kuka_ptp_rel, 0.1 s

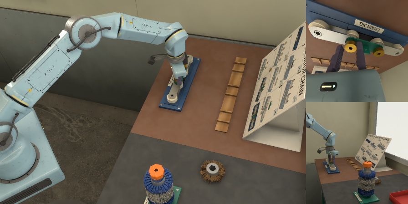R joints -15 64 -27 61 -133 -71 -154, 727 36 68, 0 0 -100, 32 95 0, 34. Torso joints 581. Base. Camera 245 -832 1056, 26 61 -75, 87 -49 -10

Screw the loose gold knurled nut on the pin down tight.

PTP_REL {A1 0.04, A2 0.15, A3 0.05, A4 -0.19, A5 0.00, A6 -0.02, A7 -0.15}
